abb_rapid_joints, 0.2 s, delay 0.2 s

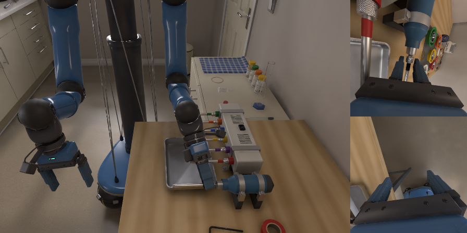R joints 3 34 87 9 -108 -166, 652 -212 956, 21 13 -97, -21 -96 -18, 94. L joints -8 23 88 -14 -63 -85, 727 173 934, 75 11 -65, 66 -13 74, 27. Torso joints 660. Camera 1108 -27 1520, -76 19 -62, 23 97 1
T_ROB_R: MoveAbsJ [2.8,33.8,86.6,8.5,-108.1,-166.1], vmax, fine, tool0;
T_ROB_R: g_MoveTo 94.0;
T_ROB_L: MoveAbsJ [-8.1,22.5,87.9,-14.2,-62.9,-85.5], vmax, fine, tool0;
T_ROB_L: g_MoveTo 26.6;
Set_torso [659.9];

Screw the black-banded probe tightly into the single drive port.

T_ROB_R: MoveAbsJ [2.8,33.9,86.5,8.5,-108.1,-166.1], vmax, fine, tool0;
T_ROB_L: MoveAbsJ [-8.1,24.4,86.6,-13.6,-66.7,-87.1], vmax, fine, tool0;
T_ROB_L: g_MoveTo 0.0;
